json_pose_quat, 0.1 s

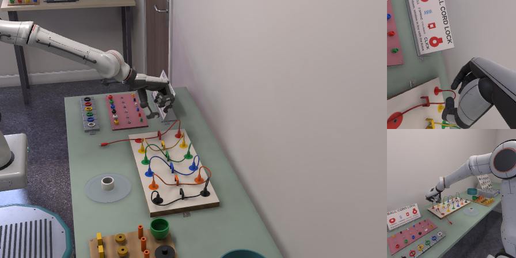R 719 -97 118, 32 -44 -84, 86 51 6, 11, tips 24 44 155, 25 90 156, 9 61 105, -14 57 94, -31 56 85. Base. Camera 387 -1562 1002, 25 81 -53, 96 -27 4
{"arm": {"position": [0.719, -0.097, 0.118], "rotation": [0.259, 0.480, 0.830, -0.114], "gripper": 0.011, "thumb": [0.024, 0.044, 0.155], "index": [0.025, 0.090, 0.156], "middle": [0.009, 0.061, 0.105], "ring": [-0.014, 0.057, 0.094], "little": [-0.031, 0.056, 0.085]}, "base": [0.000, 0.000, 0.000]}

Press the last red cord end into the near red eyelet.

{"arm": {"position": [0.712, -0.097, 0.120], "rotation": [0.244, 0.462, 0.847, -0.094], "index": [0.024, 0.090, 0.156], "ring": [-0.014, 0.058, 0.093], "little": [-0.030, 0.056, 0.085]}}
